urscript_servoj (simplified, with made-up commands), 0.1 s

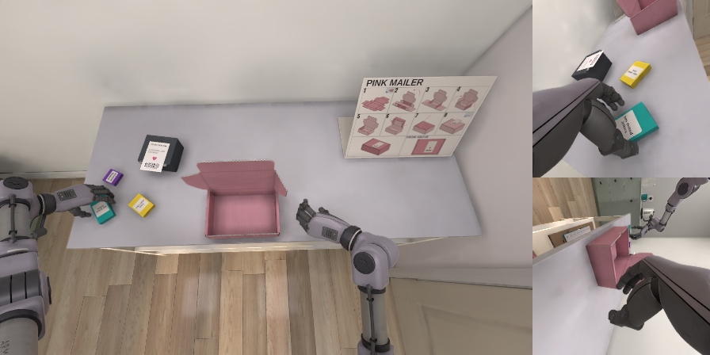R joints -25 1 132 47 -65 -113, 372 -151 900, 77 7 -64, -5 100 4, 40, tips 15 19 124, 23 74 125, 5 74 125, -13 74 121, -34 75 109. L joints 25 44 42 78 -79 -94, 432 575 810, 0 -1 -100, -58 82 -1, 71, tips 15 -4 125, 24 -90 125, 5 -90 125, -15 -90 122, -37 -89 109. Torso joints 597. Base. Camera 216 -2 1605, 36 -1 -93, -3 -100 0
right: servoj([-0.4424, 0.0105, 2.3024, 0.8118, -1.1328, -1.9785])
right: rq_move(150)
right: set_thumb([0.015, 0.019, 0.124])
right: set_index([0.023, 0.074, 0.125])
right: set_middle([0.005, 0.074, 0.125])
right: set_ring([-0.013, 0.074, 0.121])
right: set_little([-0.034, 0.075, 0.109])
left: servoj([0.4438, 0.7617, 0.7258, 1.3578, -1.3771, -1.6479])
left: rq_move(66)
left: set_thumb([0.015, -0.004, 0.125])
left: set_index([0.024, -0.090, 0.125])
left: set_middle([0.005, -0.090, 0.125])
left: set_ring([-0.015, -0.090, 0.122])
left: set_little([-0.037, -0.089, 0.109])
set_torso([0.597])
set_base([0.000, 0.000, 0.0000])

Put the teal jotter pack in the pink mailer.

right: servoj([-0.4430, 0.0108, 2.3025, 0.8127, -1.1327, -1.9785])
right: rq_move(151)
right: set_ring([-0.013, 0.075, 0.121])
right: set_little([-0.034, 0.074, 0.109])
left: servoj([0.5027, 0.7368, 0.6191, 1.3170, -1.3697, -1.7198])
left: rq_move(67)
left: set_index([0.025, -0.090, 0.125])
left: set_little([-0.037, -0.089, 0.110])
set_base([0.000, 0.000, 0.0001])
